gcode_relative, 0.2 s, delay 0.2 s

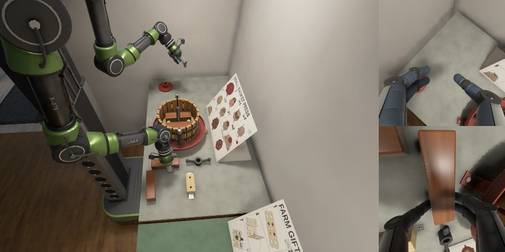R 298 -139 35, 13 24 -96, -2 97 24, 36, tips 0 -27 144, 12 27 147, -12 27 146. L 389 440 241, 35 25 -90, 58 -81 0, 45, tips 0 31 145, 12 -30 147, -12 -30 146. Base. Camera 342 -641 950, 6 63 -78, 100 -8 1

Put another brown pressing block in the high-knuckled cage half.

T1 G91 G1 X0.5 Y0.1 Z38.6 A0.0 B0.0 C0.0 S21.5
T2 G91 G1 X0.0 Y0.0 Z0.0 A0.0 B0.0 C0.0 S44.5
